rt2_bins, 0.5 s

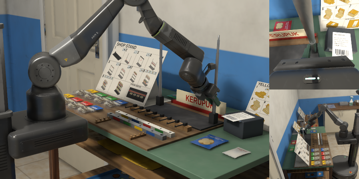R 708 -270 112, 70 1 -71, 1 -100 0, 23. Base. Camera -607 -1383 617, 60 76 -26, 79 -62 1

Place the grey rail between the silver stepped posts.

0 114 129 135 128 128 128 175 128 128 128
